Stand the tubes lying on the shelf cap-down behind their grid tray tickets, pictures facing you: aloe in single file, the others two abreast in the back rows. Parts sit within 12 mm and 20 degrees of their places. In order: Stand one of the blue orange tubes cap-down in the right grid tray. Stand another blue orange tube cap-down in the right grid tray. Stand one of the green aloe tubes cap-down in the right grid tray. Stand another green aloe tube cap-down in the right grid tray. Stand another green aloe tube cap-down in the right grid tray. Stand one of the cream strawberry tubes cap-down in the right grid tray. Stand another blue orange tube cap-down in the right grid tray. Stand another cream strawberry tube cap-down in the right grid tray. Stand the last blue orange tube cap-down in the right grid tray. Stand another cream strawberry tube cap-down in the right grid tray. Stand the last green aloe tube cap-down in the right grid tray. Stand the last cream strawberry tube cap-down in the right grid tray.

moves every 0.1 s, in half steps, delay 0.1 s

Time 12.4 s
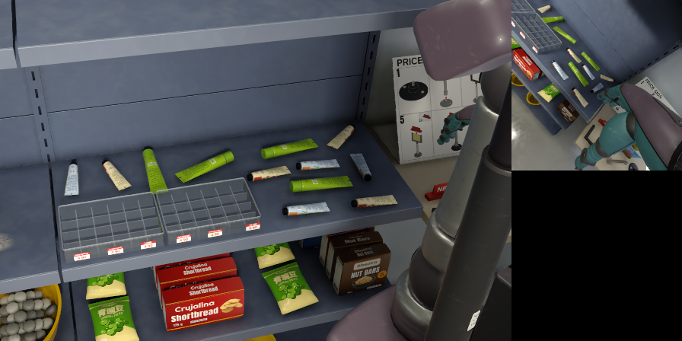C539 R613703521500600500443500582096t515488623i521606624m504606625r487607622l472604602e589611435

hold
Rm500498500
Ri498500500m500481499r500489501l500498501
Ri496500500m500456485r500458494l502476507
Ri495500500m502446462r502437467l506446496
Rm502461457r503451448l507440468
Ri498500500m502484470l505463455
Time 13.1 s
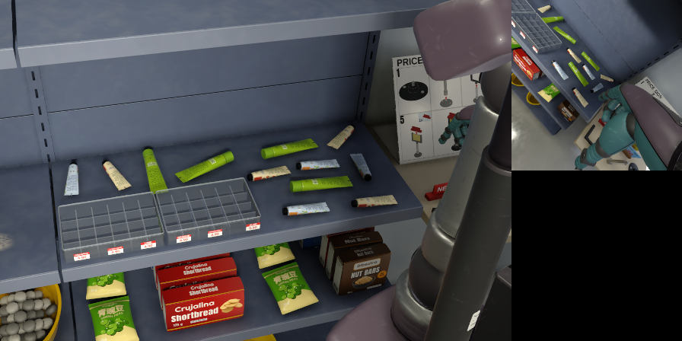C539 R613703521500600500443500582073t515488623i516604624m505547590r489542589l477548596e589611435

Rl501490466
Rm500499494
Rt500501500i500499500m500500496r500501495l500501494
R490498499498498501500t500512501i500489501
R474496500498494504500t500515501i500487501
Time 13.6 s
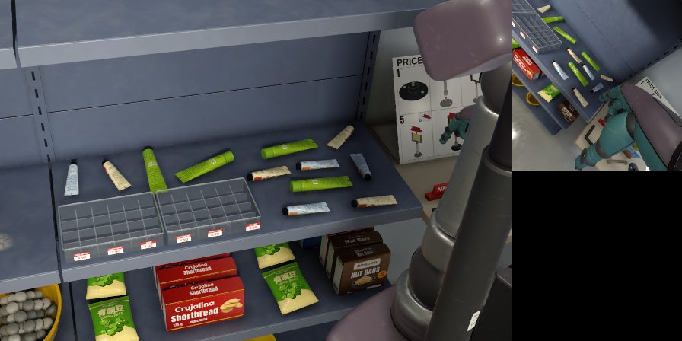C539 R613703521500600500443500582069t515489623i515604624m506544575r490540568l478538561e589611435

R442492499494486509500t500514501i500485501
R407486500490478514500t500513500i500486500
R377482497485470517500t500513500i500487500
R360480499483466518500t500507500i500495500m500500499
R357480499483466518500t501518498i501484498m500500497r500500497l501501498
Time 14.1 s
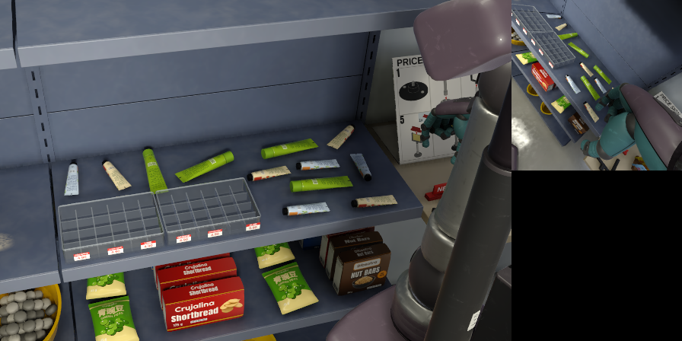C539 R594700520492599492431501573034t515513624i515580625m506544574r490540566l479539560e587611436

R362482500483468518500t500503500i500498500m500499500r499500500l500501500
R386484499484472515500t500506499i500492499m500499500r499500500l500501500
R416488499488480510500t499495501i499506501m500500501r500500501l500500501
R450492499493488507500
hold
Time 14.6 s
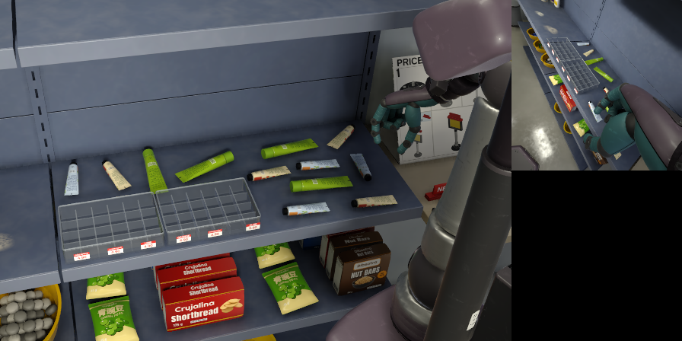C539 R573697520486597480420501559025t515519624i515575625m506543574r490540566l479539559e589611438

Rt500498500
hold
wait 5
R501498497
hold
hold
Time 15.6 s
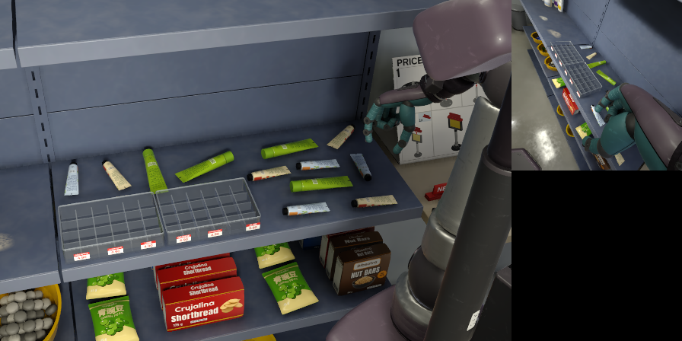C539 R571697520485597479419500558030t515516625i515578626m506543574r490540566l479539560e590611439

R502500499
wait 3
R502506499e504508500
R502518499e504520500
R502534499e503536501
R501548497e501548502
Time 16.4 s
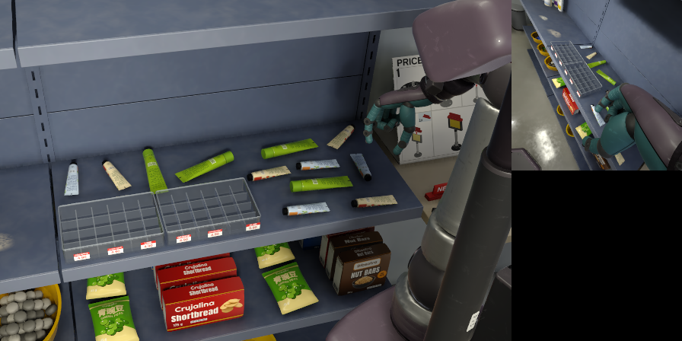C539 R571698520485597479419500558030t515516625i515578626m506543574r490540566l479539560e590612439

R499562498e502554503
R499564498e503556505
R500560500e502556503
R502558499e501556502
R502558499e501556502
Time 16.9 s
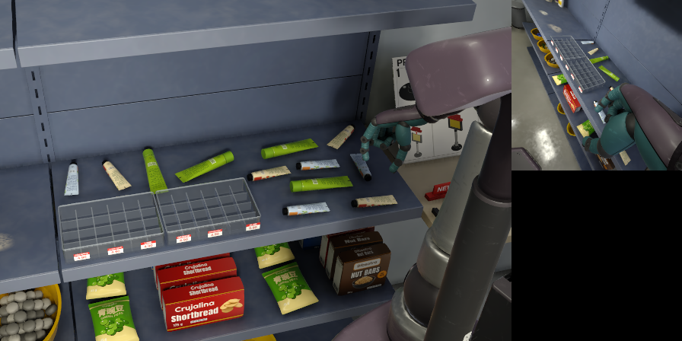C539 R571711520485597479419500558030t515516625i515578626m506543574r490540566l479539560e591625440

R502554499e500556500
R502552499e500556500
R500552500e499556498
R499554498e500556500
R499554498e500556500
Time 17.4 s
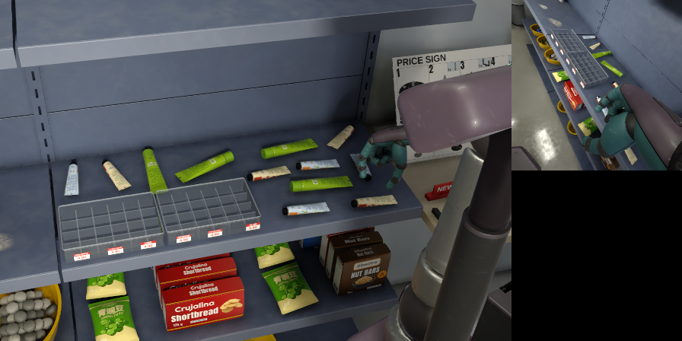C539 R571721520485597479419500558030t515516625i515578626m506543574r490540566l479539560e591634440

R501556497e500556500
R502554499e498556501
R502554499e498556501
R500548500e497554499
R502538499e495552496
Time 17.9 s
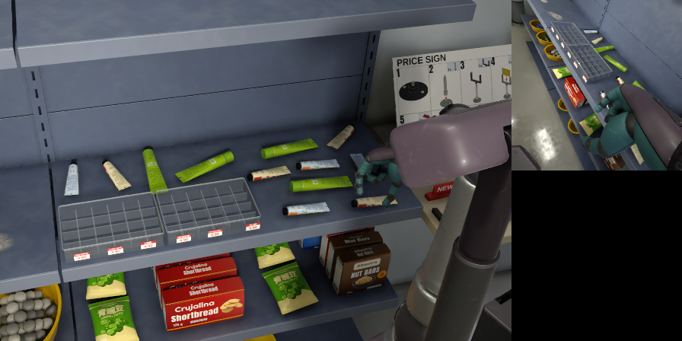C539 R571733520485597479419500558030t515516625i515578626m506543574r490540566l479539560e591645440

R502524499e497536495
hold
hold
hold
hold
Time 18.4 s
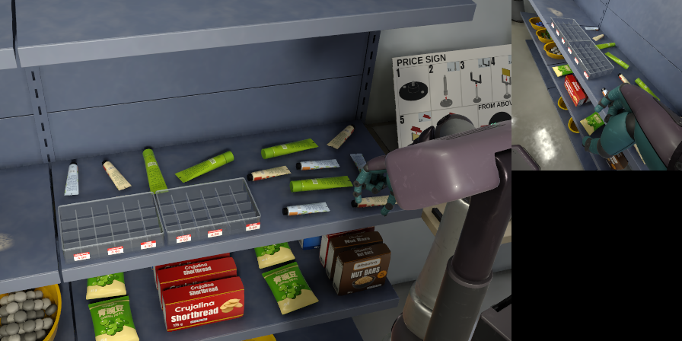C539 R571738520485597479419500558030t515516625i515578626m506543574r490540566l479539560e590652439

R499500498 B504499496
B515496488
B529491477
B542487467
B552483459
B558481453
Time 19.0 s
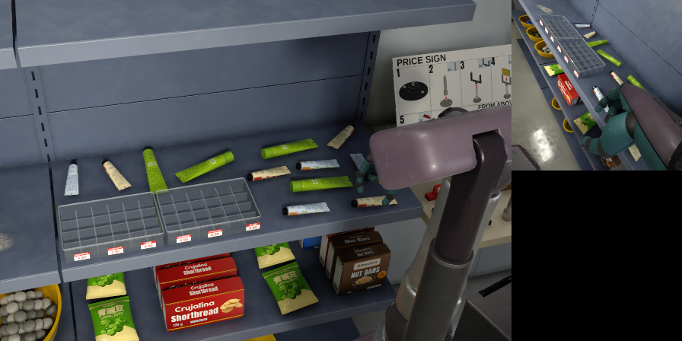C539 R574738534483597480423500564030t515516625i515578626m506543574r490540566l479539560e587652455

B561480450
B561480450
B557481454
B550483459
B540487467
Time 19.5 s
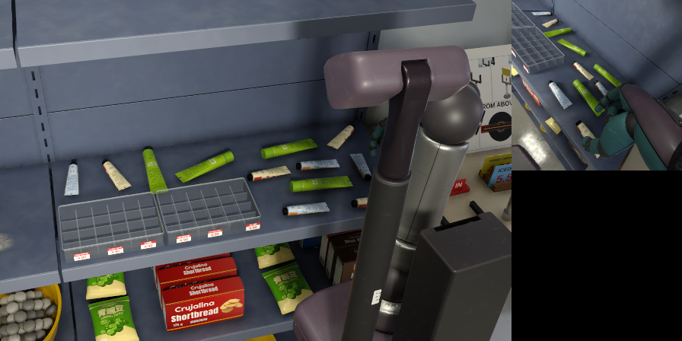C539 R585738564481597483434500575030t515516625i515578626m506543574r490540566l479539560e585652480

B529491476
B515496487
hold
hold
hold
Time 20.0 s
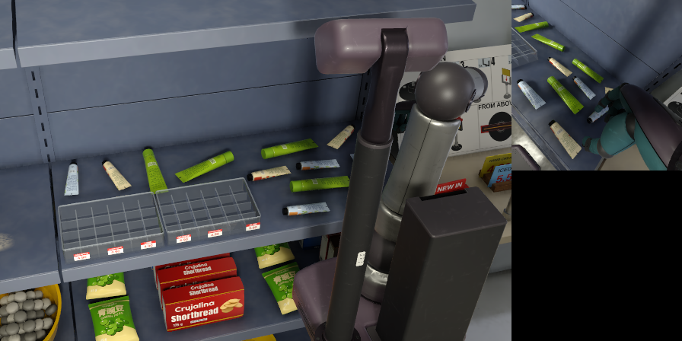C539 R592738577479597484440500580030t515516625i515578626m506543574r490540566l479539560e586652494

hold
hold
hold
hold
Rt500501500i500498500
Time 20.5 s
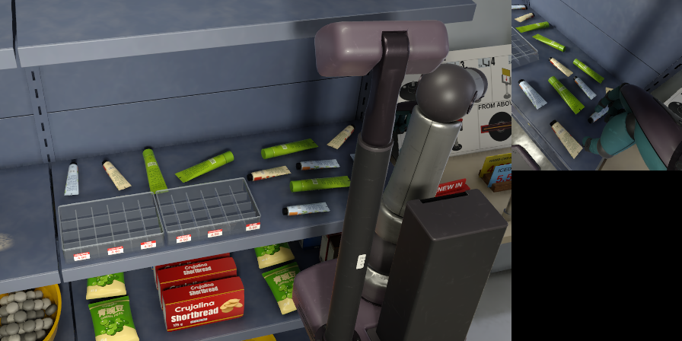C539 R592738577479597484440500580030t515516625i515578626m506543574r490540566l479539560e586652494

R500496500496506493500t500505500i500496500
R501494502490512488500t500501500i500499500
R503496505479522475500
R507500507470532467500
R508506509464538461500
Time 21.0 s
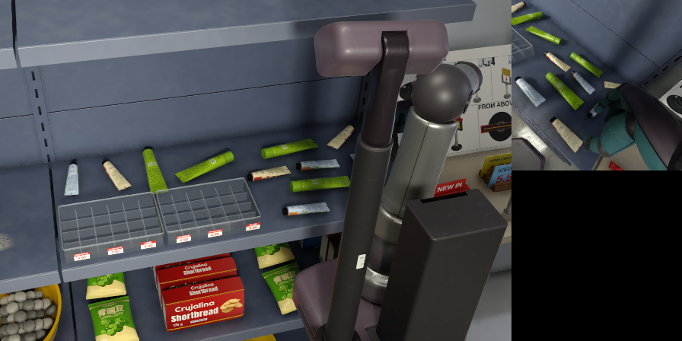C539 R592738577486597479447511584027t515518625i515576626m506543574r490540566l479539560e584652493

R506512510463544460500
R505516511464546461500
R502520511466550465500
R499520510468554468500
R494524506469558470500
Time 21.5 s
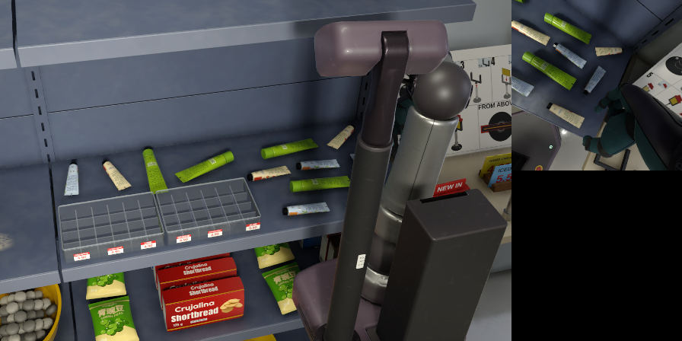C539 R594740578500590456481544588027t515517624i515576626m506543574r490540566l479539560e585652495

R490526506470564472500
R485528502471570473500
R479528501472576475500
R475528497475582476500
R467530493479586475500
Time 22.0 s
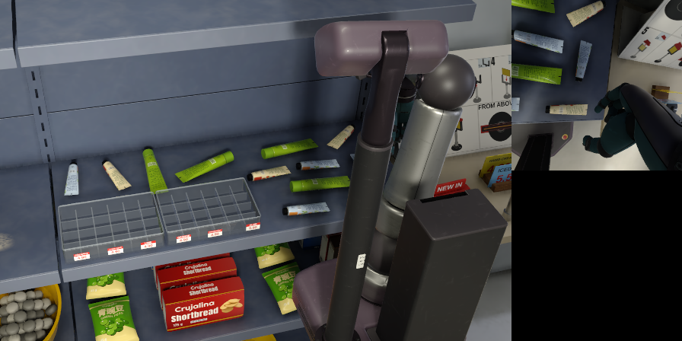C539 R591745578490579439531560574028t515517624i515576626m506543574r490540566l479539560e589654505

R461530491481588474500
R454530487482590471500e501514549
R448528486482590471500
R443528482481592470500
R438528478480594468500
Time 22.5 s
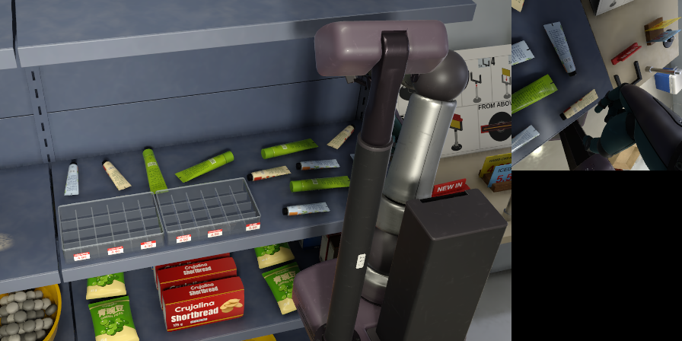C539 R580752576465575443579556525028t515517624i515576626m506543574r490540566l479539560e589657518

R433530474475596468500
R427530471472598468500
R420532468469600470500
R415532464467602471500e486524552
R409534458464604473500e488524548
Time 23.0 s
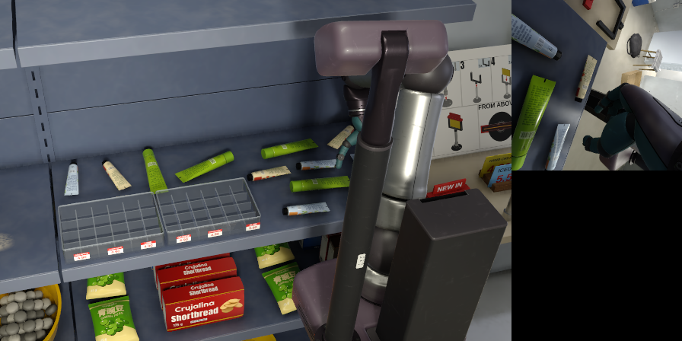C539 R563758571447575460583535456028t515517624i515576626m506543574r490540566l479539560e585661529

R404536454462604474500e488522541
R404542454461602475500
R411544457461594480500
R435540468468574487500
R460532478477552493500
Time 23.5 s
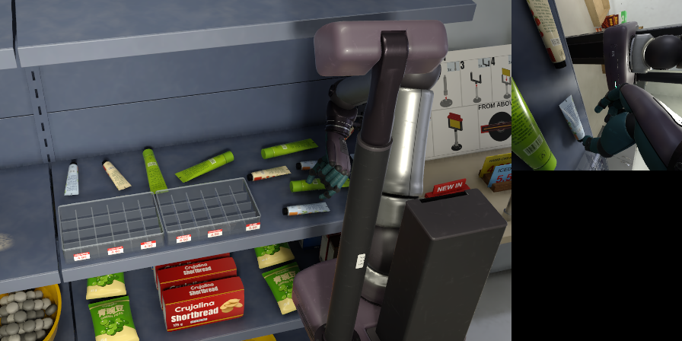C539 R544767564439577480538506408028t515517624i515576626m506543574r490540566l479539560e582665536

R482520490489530498500
R494510494494514499500
hold
hold
hold
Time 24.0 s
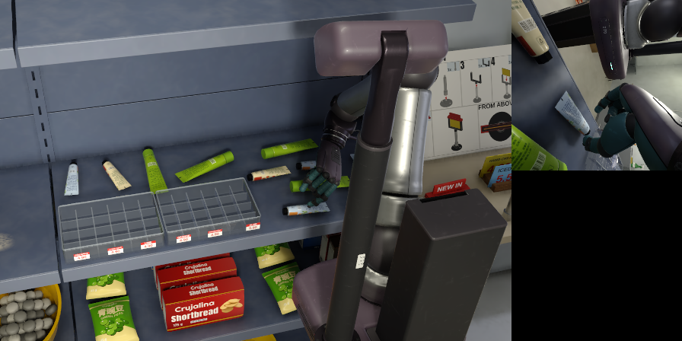C539 R542770563438577483526500403028t515517624i515576626m506543574r490540566l479539560e582666538

R503516498501498502500
R507530496
R507542496
R504538495500498500500
R502526496
hold
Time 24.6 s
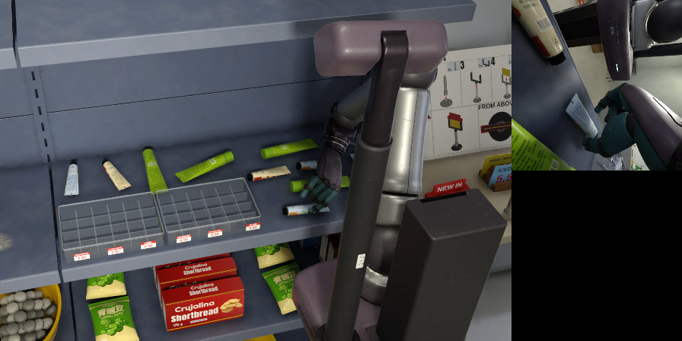C539 R543775562438576483527500404028t515517624i515576626m506543574r490540566l479539560e583668541

hold
hold
hold
R502502499
R502504499
R502508499
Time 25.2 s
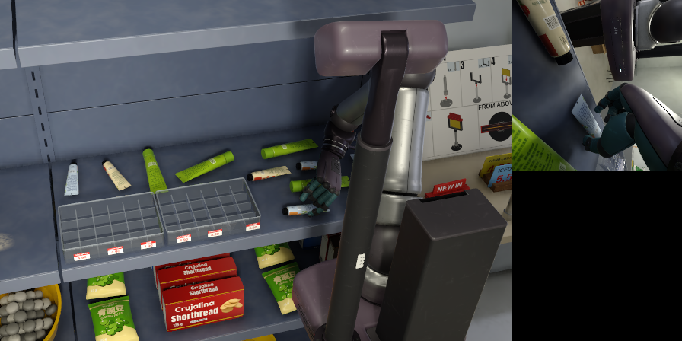C539 R543777562438576482527500404028t515517624i515576626m506543574r490540566l479539560e582669542

R502510499
R501512497
R501512497
R501512497
R500512500
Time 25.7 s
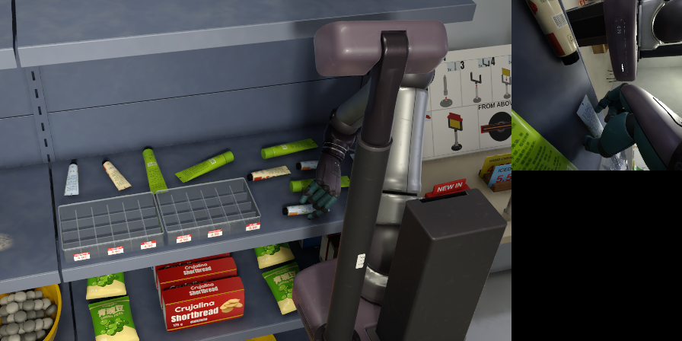C539 R543779562438576482527500404028t514517624i515576625m506543574r490540566l479539560e582670543

R499498498
Rt502500500i501500500
Rt503500500
R501498497i501499500
hold
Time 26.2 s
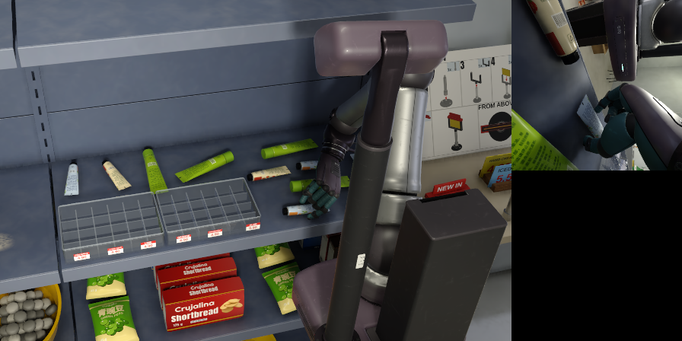C539 R543779562438576482527500404028t515517624i515576625m506543574r490540566l479539560e582670543

hold
Rt501505500i500495500
Rt500505500
Ri500495500
Rt500504500i500495500
Rt500504500i500495500
Rt500504500i500495500
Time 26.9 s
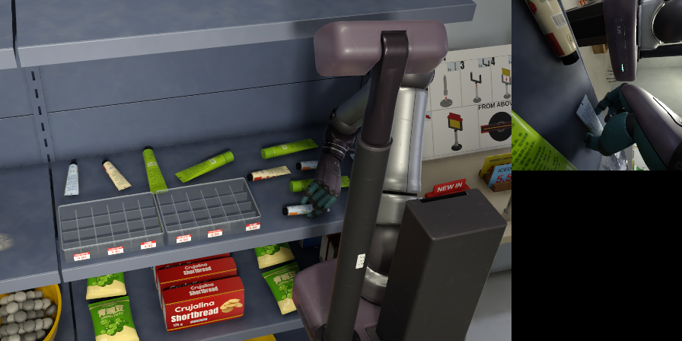C539 R543779562438576483527500404020t515522624i515571626m506543574r490540566l479539560e582670543

Rt500504500i500495500
Rt500504500i500494500
Rt500505500i500494500
Rt500503499i500496499
Rt501507498i501492497m500500498r500500498l500500498
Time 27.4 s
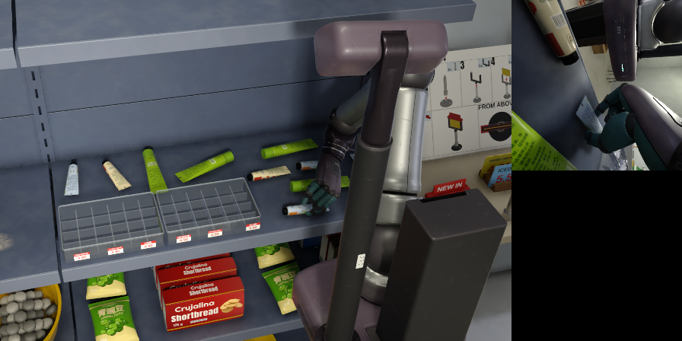C539 R543779562438576482527500404013t515526625i515566626m506543574r490540566l479539560e582670543

Rt501508498i501491497m500500497r500500497l501500497
R502494499t501505499i501496499m500500497r500500497
R502486499m500500497r500500497l501500498
R502472499503494498500m500500497r500500497l500500498
R499460498511484495500t500505499m500500497r500501498
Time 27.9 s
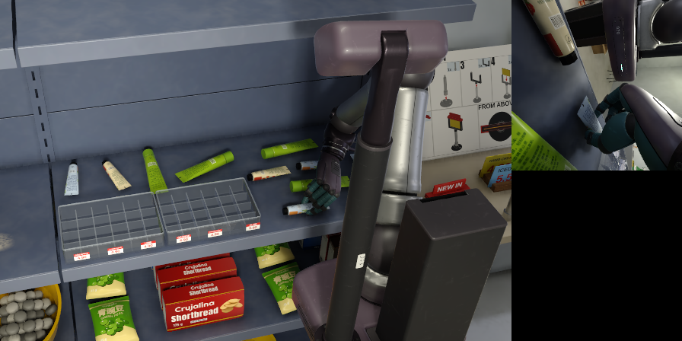C539 R543777562438577482528500404013t515527624i516565625m506544569r490540561l479539556e582669542

R497448499523464492500
R496442498536440489500r500501499l500501499
R492438498547422489500
R489436498554410492500
R488438496556406498500t500506499i500495499m500500499
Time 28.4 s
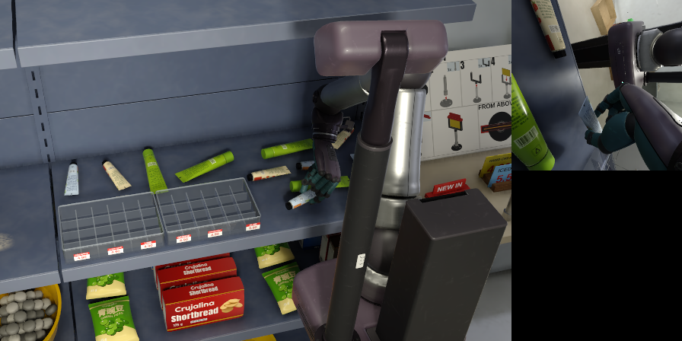C539 R542768562449584480558516420013t515527624i516565625m506544567r490541560l478540554e577663532

R485440495555402505500t500507498i500493498m500501498r500501498l500500499
R483444496552404512500t501508498i501492498m500501498l500501498
R479446497548404517500t501509498i501491497m500501497r500501498
R475450497543406520500t501510498i502490497r499501498l500501498
R472456497538406523500m500500498
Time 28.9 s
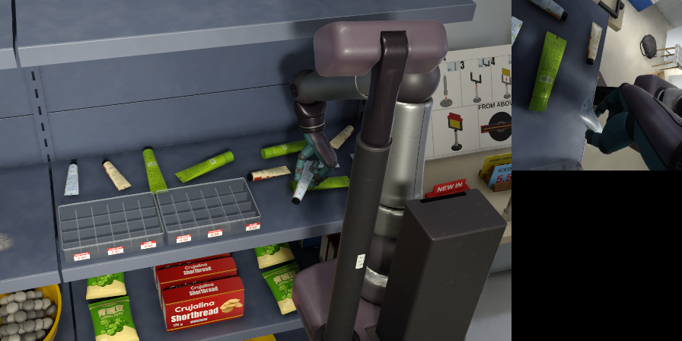C539 R538755562457588481590542492012t515527624i515564625m506545564r490543557l478541552e575653505

R466460498535406525500t501509498i501492498
R461464499531406526500t500505499i500495499
R455466500527406528500t500504499i500496499m500500501r500500501l501499501
R448470500523404528500m500499503r500499502
R442474501521404529500l501499502
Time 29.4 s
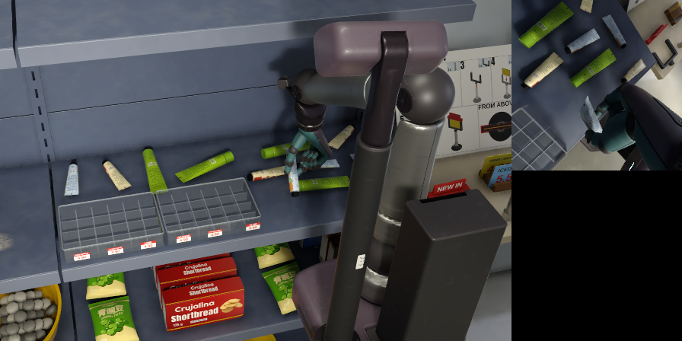C539 R531748561456586472568552552012t515527624i515565625m506545564r490543557l478541552e577651491

R433480502520404528500
R425484501518406529500
R416488501518406529500t501506499i501493499
R408492501516406533500t501507498i501492498m500501499r500500499l500501499
R401496501515406535500t501508498i502491498m500501498r500501498
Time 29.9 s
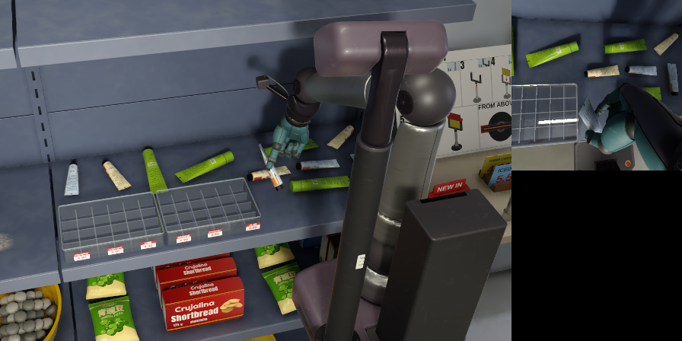C539 R516745561464582456509550586012t515527624i515565626m506544566r490542559l478540553e577651490

R391502500512406537500t501509498i502490497l500501498e499510600
R381508500511404540500t501510498i502489497r500501498e502520629
R370512497507404545500m500500499
R360516496501402549500i501490497
R354520493494402551500
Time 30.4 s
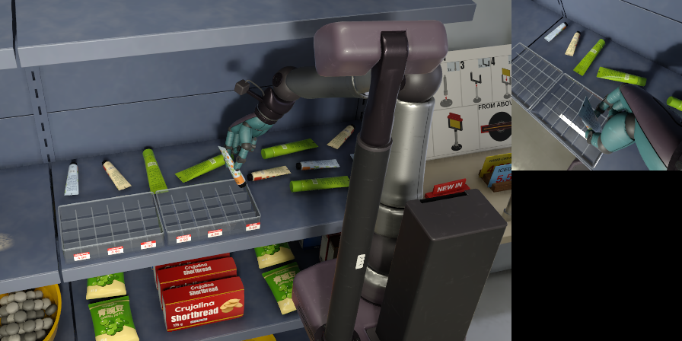C539 R493746560478578442441537572012t515528624i516564625m506545563r490543556l478542551e576654511

R349524489488402552500
R352528480483404551500
R365530470477408550500
R394528463477422543500
R431522463482442531500
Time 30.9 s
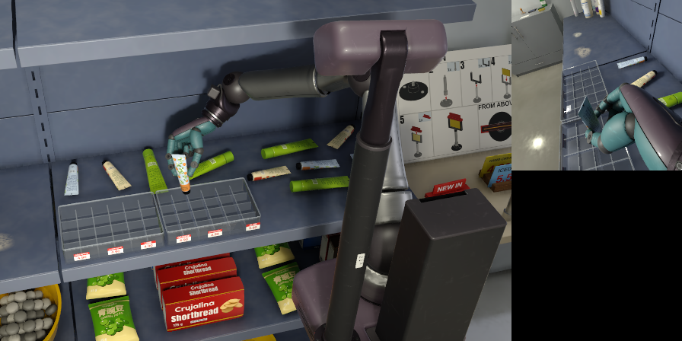C539 R462751556500566425401509507012t515528624i516564625m506545563r490543556l478542551e562685556

R465512470488466519500t501509498i501492498
R488504481495482510500t501505499i500496499
Rt501504499i500497499m500500501r500500501l501500501
Rm500500502r500499502l501499502
R502500499498502501500m500500503r500499502
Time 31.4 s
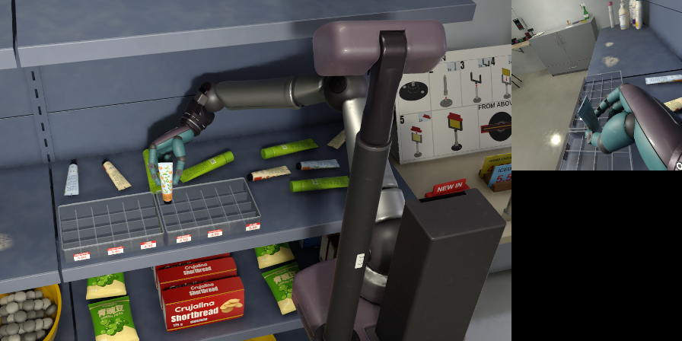C539 R457753552507563422400500491012t515527624i515565625m507545564r490543557l478542552e556693561

Rt500504499r500499502
R503498498
R503498498500500500500
hold
R504510500503498501500
R506522501
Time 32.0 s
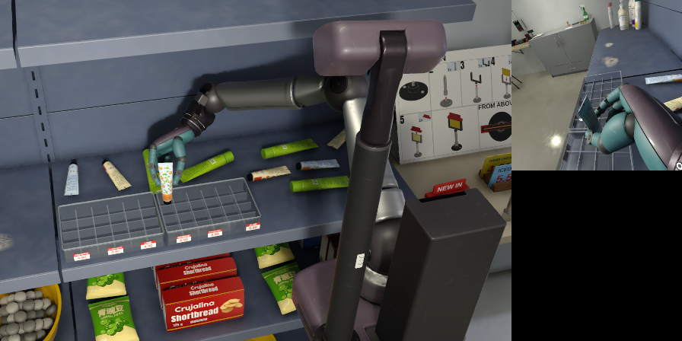C539 R457753552507562422400500492013t515527624i515565625m507545566r490542559l479541553e557694561

R504534500504498502500
R502538499
R499542498
R498544497
R500540496
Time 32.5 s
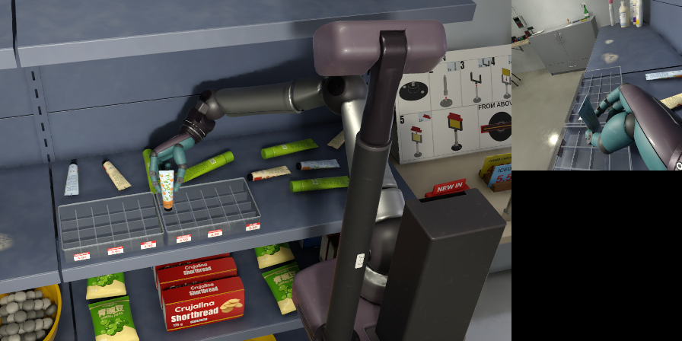C539 R457759552507563423400499491013t515527624i515565625m507545566r490542559l479541553e556696563

R501532494
hold
R502508496
hold
R502500499
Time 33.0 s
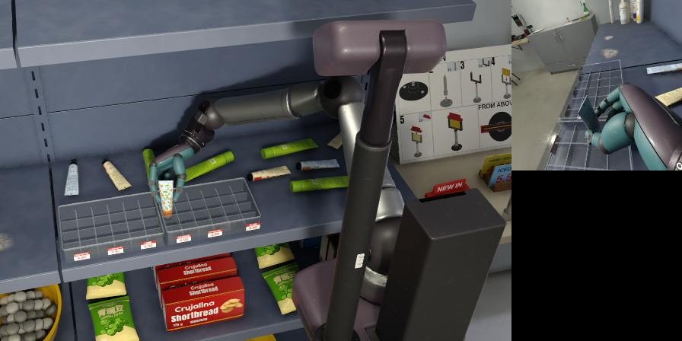C539 R457766552507563423400499491013t515527624i515565625m507545566r490542559l479541553e555699564

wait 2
Rt500502500i500497500
R502500499t499500500i499500500
R503498501t500498500i500502500
R504496502t500496500i500504500
R503490505t500489500i500511500m500500502r500500502l500500502
R503486512i500512500m500498504r500499504l500500503
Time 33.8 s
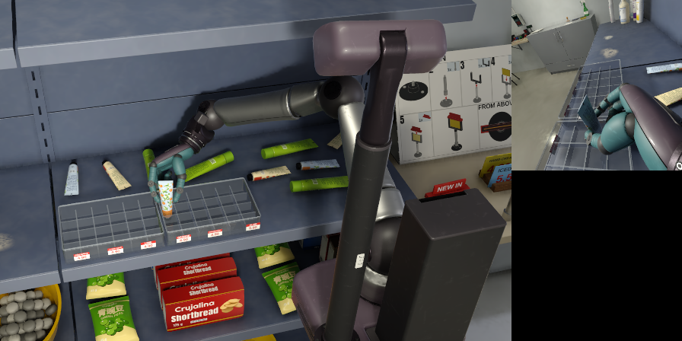C539 R457766552507563423400499491016t515525624i515568625m507545566r490542559l479541553e555700564

R499476524t500493500i500508500m500499505r500499505l500500503
R502468537500504500500t500497500m500500505r500498503
R517464546503522493500m500500504r500500502l500500502
R541464550510548486500r500500502
R577468553516574476500
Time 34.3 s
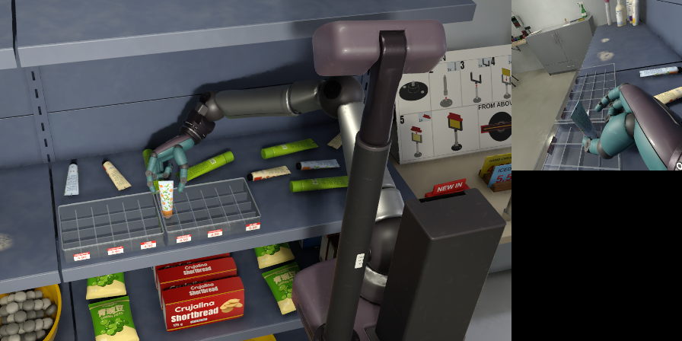C539 R457761557505564423400500494031t515515624i515579626m507544573r490540564l478541557e555699564

R605474557518592469500l500499501
R627484562519600462500
R638492564516602459500
R641498562513600456500l501500501
R641500562508598457500
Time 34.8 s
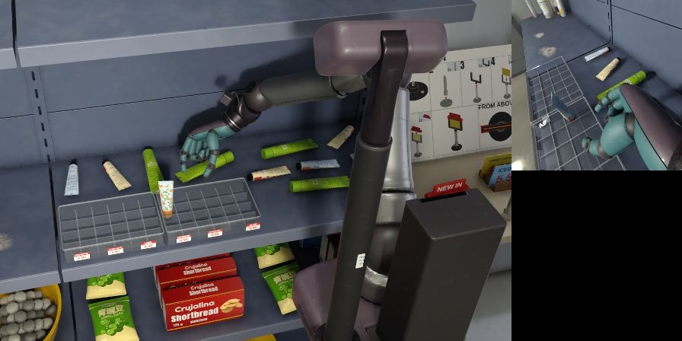C539 R478757571474575439421520558031t515515624i515579626m507543574r490540566l478540559e575667539

R635504559504594457500l501499501
R627506559500590460500
R617508554497584462500
R610510551495580463500
R604512548494578464500
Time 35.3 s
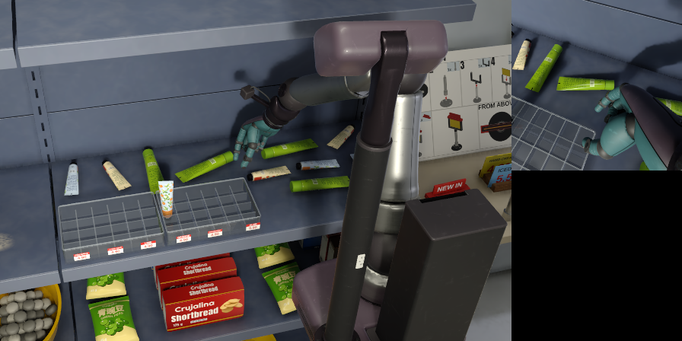C539 R502759583465584459475534591031t515515624i515579626m507543574r490540566l479539560e572657520

R601514547493578462500
R598518547490582461500
R598520547486586459500
R596520546483590459500
R590520545480594458500
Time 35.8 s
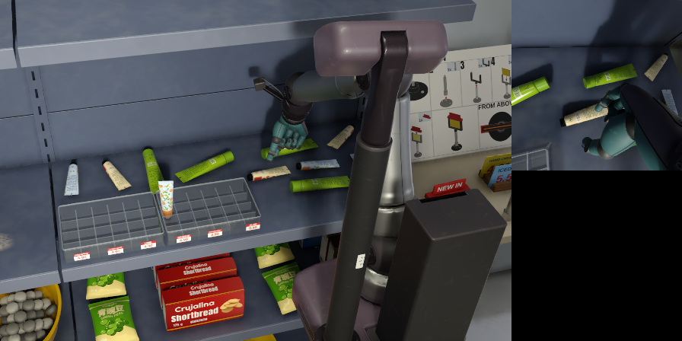C539 R525763594468591474542539582031t515515624i515579626m507543574r490540566l479539560e561657517

R583518542477596460500
R574516538474598462500
R565514532471600466500
R558510527469600470500
R553508523465602475500
